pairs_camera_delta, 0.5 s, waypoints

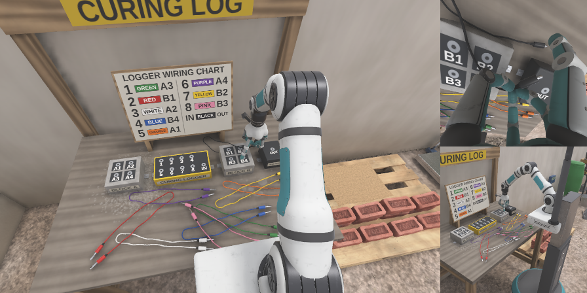R 169 -9 1030, 4 64 77, 92 28 -28, 1, tips 0 -11 133, 91 -30 144, 7 8 133, -4 3 134, -97 -32 142. Base. Camera 896, 0 -64 -76

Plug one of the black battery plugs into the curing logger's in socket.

position x=-44 y=+53 z=-48 rotation rx=-3.0 ry=-19.8 rz=-37.3 grip=-1 thumb thumb_x=+0 thumb_y=+7 thumb_z=-6 index index_x=-1 index_y=+0 index_z=+0 middle middle_x=-5 middle_y=-5 middle_z=-5 ring ring_x=+6 ring_y=-5 ring_z=-5 little little_x=-3 little_y=+0 little_z=-2 | base forward=+0 left=+0 turn_left=+0.0
